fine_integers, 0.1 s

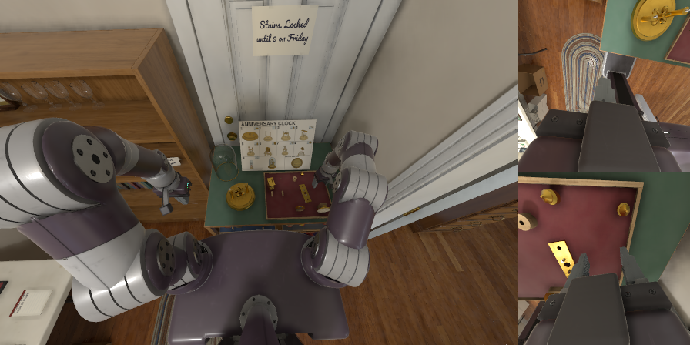R 474 -372 48, 1 0 -100, 21 -98 1, 58. L 281 241 325, 1 0 -100, 0 -100 0, 0. Base. Camera 20 -25 902, 54 -1 -84, -3 -100 -1
47383,-37233,4777,31194,3366,151,5841,28122,24079,32485,31397,-7,84,0,0,0,0

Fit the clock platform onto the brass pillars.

46617,-35567,5647,31245,3241,12,5841,28134,24062,32488,31395,-7,84,8,-4,5,2
